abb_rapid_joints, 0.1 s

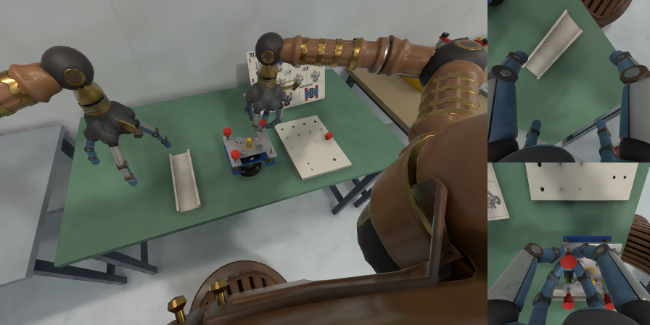R joints 60 89 -95 116 87 -86 -76, 612 -294 190, 1 0 -100, -67 75 0, 23, tips 0 -22 177, 22 0 177, 1 21 177, -21 0 177. L joints 48 89 -87 118 -90 93 -113, 593 168 245, 0 0 -100, -100 6 0, 195, tips 0 110 179, 110 0 179, 0 -110 179, -109 0 179. Torso joints 358. Camera 103 -25 770, 52 -20 -83, -35 -94 0
T_ROB_R: MoveAbsJ [60.4,89.2,-94.8,115.6,86.7,-85.7,-76.3], vmax, fine, tool0;
T_ROB_R: g_MoveTo 23.2;
T_ROB_R: Set_thumb [0.0,-22.0,177.4];
T_ROB_R: Set_index [21.8,-0.3,177.3];
T_ROB_R: Set_middle [0.6,20.8,177.3];
T_ROB_R: Set_ring [-21.0,-0.5,177.2];
T_ROB_L: MoveAbsJ [47.6,89.0,-87.4,118.3,-89.9,92.6,-112.5], vmax, fine, tool0;
T_ROB_L: g_MoveTo 195.4;
T_ROB_L: Set_thumb [0.0,109.8,178.5];
T_ROB_L: Set_index [110.0,-0.1,178.8];
T_ROB_L: Set_middle [0.0,-110.2,178.6];
T_ROB_L: Set_ring [-109.4,-0.1,179.4];
Set_torso [357.9];

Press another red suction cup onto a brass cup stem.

T_ROB_R: MoveAbsJ [60.3,88.8,-95.2,115.6,86.4,-85.6,-76.3], vmax, fine, tool0;
T_ROB_R: g_MoveTo 8.1;
T_ROB_R: Set_thumb [0.0,3.8,160.6];
T_ROB_R: Set_index [-12.1,-1.3,154.4];
T_ROB_R: Set_middle [-0.4,-12.2,155.3];
T_ROB_R: Set_ring [13.8,-1.4,152.4];
T_ROB_L: MoveAbsJ [47.6,89.0,-87.4,118.3,-89.8,92.6,-112.6], vmax, fine, tool0;
T_ROB_L: Set_thumb [0.0,109.1,178.7];
T_ROB_L: Set_index [109.0,-0.3,178.7];
T_ROB_L: Set_middle [0.0,-109.6,178.7];
T_ROB_L: Set_ring [-109.2,-0.3,179.5];
